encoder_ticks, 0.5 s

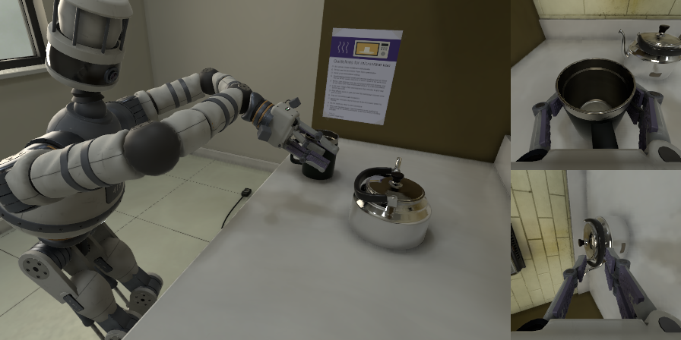R joints 131 11 87 83 -137 -93 -2, 621 -70 141, 85 -31 -42, -39 14 -91, 31. L joints 132 41 74 101 45 42 70, 637 114 80, 87 -28 -41, -31 -95 0, 89. Torso joints 381. Camera 527 -708 421, -8 89 -45, 100 10 2
3544,2169,3040,2991,494,986,2022,31,3552,2512,2886,3195,2557,2525,2849,89,381

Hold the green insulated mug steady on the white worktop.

3524,2174,3019,2990,477,1011,2038,31,3550,2511,2886,3194,2554,2525,2851,78,380
